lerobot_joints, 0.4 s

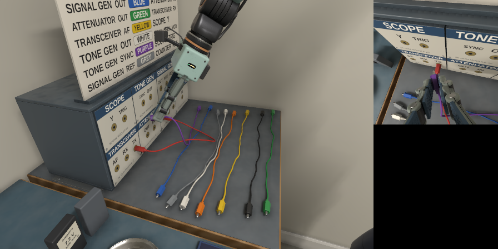R joints -9 33 -8 106 57 29 -91, 611 119 172, 37 36 -86, 71 -71 1, 14. Torso joints 441. Camera 235 477 440, 54 -67 -51, -79 -62 -3
{"j1.pos": -9.0, "j2.pos": 32.5, "j3.pos": -8.4, "j4.pos": 106.4, "j5.pos": 57.4, "j6.pos": 29.1, "j7.pos": -90.8, "grip.pos": 10, "t1.pos": 441.5}

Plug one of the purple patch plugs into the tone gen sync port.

{"j1.pos": -17.7, "j2.pos": 32.0, "j3.pos": -18.6, "j4.pos": 106.7, "j5.pos": 58.3, "j6.pos": 21.9, "j7.pos": -69.5, "grip.pos": 0, "t1.pos": 442.0}
